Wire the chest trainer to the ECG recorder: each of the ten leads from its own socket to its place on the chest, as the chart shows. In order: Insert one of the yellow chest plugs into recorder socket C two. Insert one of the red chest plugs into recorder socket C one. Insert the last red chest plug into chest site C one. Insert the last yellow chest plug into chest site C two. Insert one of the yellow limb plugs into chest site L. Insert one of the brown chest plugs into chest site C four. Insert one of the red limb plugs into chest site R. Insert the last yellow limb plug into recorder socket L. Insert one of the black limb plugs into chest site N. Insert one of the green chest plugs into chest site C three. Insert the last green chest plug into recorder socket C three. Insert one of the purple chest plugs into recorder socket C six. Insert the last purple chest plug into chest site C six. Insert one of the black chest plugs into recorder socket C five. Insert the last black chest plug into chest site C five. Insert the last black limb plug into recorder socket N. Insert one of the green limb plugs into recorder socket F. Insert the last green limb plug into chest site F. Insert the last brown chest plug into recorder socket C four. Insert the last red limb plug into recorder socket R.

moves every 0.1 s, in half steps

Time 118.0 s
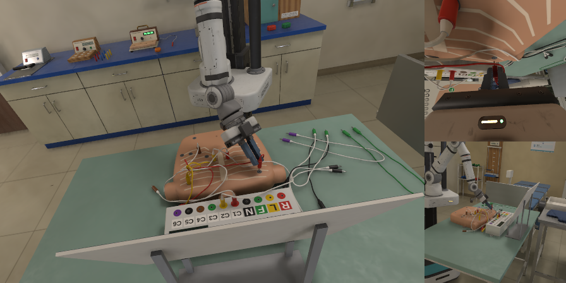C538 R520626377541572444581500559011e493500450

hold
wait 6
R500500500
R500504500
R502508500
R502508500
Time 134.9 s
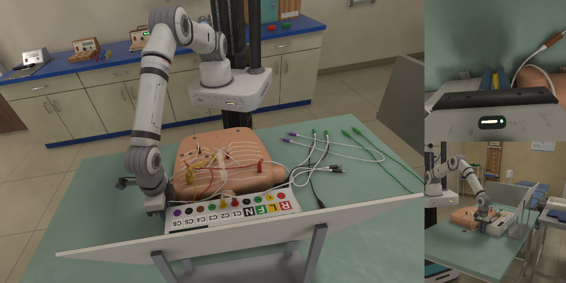C538 R448649353500600500495500600016e466535425

hold
hold
hold
hold
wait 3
R494496500
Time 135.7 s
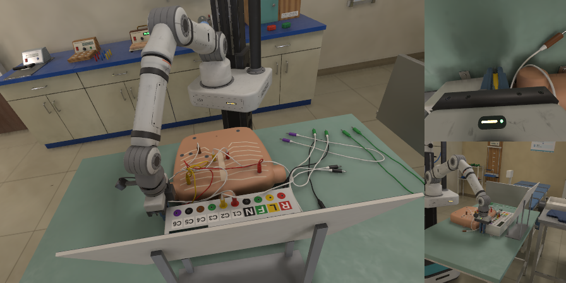C538 R448649353500600501495499600011e466535425

R486494498500498500500
R472492497500496500500
R462492495500494500500
R450492491500492500500
R442496489500490500500
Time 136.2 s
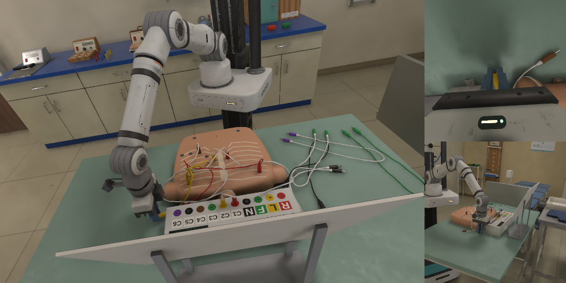C538 R439647352500600501490499600011e463537426

R436498490500490500500
R434498490500490500500
R434500492500490502500
R436504492498490502500
R444506491500490500500
